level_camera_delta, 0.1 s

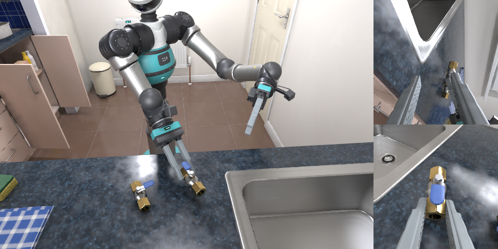R -11 467 398, 43 57 -70, -85 0 -53, 26. L 184 426 537, -43 42 -80, -9 -90 -43, 44. Camera 523, -1 61 79, 100 2 0

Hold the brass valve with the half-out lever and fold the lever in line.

R487510491501515500475 L500500500
